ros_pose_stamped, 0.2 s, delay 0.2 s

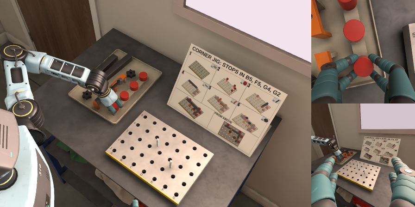R 440 -129 320, 31 94 -15, 95 -32 -2, 112, tips 19 -66 131, 19 66 131, -19 66 131, -19 -66 131. L 340 439 43, 21 13 -97, 53 -85 0, 19, tips 19 18 131, 19 -17 130, -19 -17 130, -19 19 131. Base. Camera 383 -401 1192, 10 58 -81, 99 -16 0
right_pose: {position: {x: 0.4398, y: -0.1289, z: 0.3203}, orientation: {x: -0.619, y: -0.436, z: -0.526, w: 0.388}}
right_gripper: {position: 0.1117}
right_thumb: {thumb_x: 0.0186, thumb_y: -0.0658, thumb_z: 0.1312}
right_index: {index_x: 0.0186, index_y: 0.0657, index_z: 0.1312}
right_middle: {middle_x: -0.0186, middle_y: 0.0657, middle_z: 0.1312}
right_ring: {ring_x: -0.0186, ring_y: -0.0657, ring_z: 0.1312}
left_pose: {position: {x: 0.3400, y: 0.4388, z: 0.0427}, orientation: {x: -0.953, y: -0.274, z: -0.122, w: 0.033}}
left_gripper: {position: 0.0192}
left_thumb: {thumb_x: 0.0191, thumb_y: 0.0180, thumb_z: 0.1308}
left_index: {index_x: 0.0186, index_y: -0.0175, index_z: 0.1305}
left_middle: {middle_x: -0.0186, middle_y: -0.0168, middle_z: 0.1303}
left_ring: {ring_x: -0.0186, ring_y: 0.0190, ring_z: 0.1310}
base: {forward: 0.0000, left: 0.0000, turn_left: 0.000}

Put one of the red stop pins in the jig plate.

right_pose: {position: {x: 0.4390, y: -0.1283, z: 0.3208}, orientation: {x: -0.618, y: -0.436, z: -0.526, w: 0.388}}
left_pose: {position: {x: 0.3423, y: 0.4222, z: 0.0811}, orientation: {x: -0.959, y: -0.255, z: -0.121, w: 0.031}}
left_gripper: {position: 0.0038}
left_thumb: {thumb_x: 0.0186, thumb_y: 0.0024, thumb_z: 0.1247}
left_index: {index_x: 0.0186, index_y: 0.0024, index_z: 0.1220}
left_middle: {middle_x: -0.0186, middle_y: 0.0032, middle_z: 0.1218}
left_ring: {ring_x: -0.0186, ring_y: -0.0046, ring_z: 0.1208}
